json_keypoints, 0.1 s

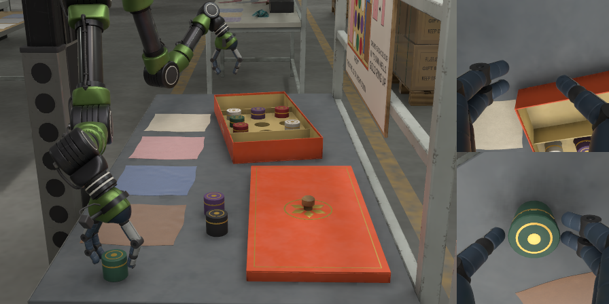R 275 -758 845, 0 0 -100, -96 26 0, 60, tips 0 -39 145, 12 38 147, -12 38 147. L 344 578 944, 0 1 -100, 100 -10 0, 50, tips 0 34 145, 12 -33 147, -12 -33 147. Base. Camera 656 -1844 1480, -12 93 -34, 99 12 -2
{"right": {"points": [274.5, -757.1, 965.3, 313.4, -768.1, 845.4, 236.0, -747.0, 845.2], "thumb": [0.0, -39.3, 145.5], "index": [11.5, 38.3, 146.7], "middle": [-11.5, 37.9, 146.9]}, "left": {"points": [344.3, 576.6, 1064.2, 378.7, 574.3, 944.1, 309.1, 581.0, 944.3], "thumb": [0.0, 34.0, 145.2], "index": [11.5, -33.2, 146.5], "middle": [-11.5, -32.9, 146.6]}, "base": [0.0, 0.0, 0.000]}

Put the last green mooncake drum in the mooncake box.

{"right": {"points": [274.5, -757.1, 965.4, 309.7, -767.1, 845.5, 239.7, -748.0, 845.3], "thumb": [0.0, -34.3, 145.5], "index": [11.5, 33.3, 146.7], "middle": [-11.5, 32.9, 146.9]}, "left": {"points": [344.3, 576.9, 1064.1, 378.6, 574.5, 944.0, 309.1, 581.2, 944.3], "thumb": [0.0, 34.1, 145.2], "index": [11.5, -32.3, 146.1], "middle": [-11.5, -32.1, 146.2]}, "base": [0.0, 0.1, 0.000]}
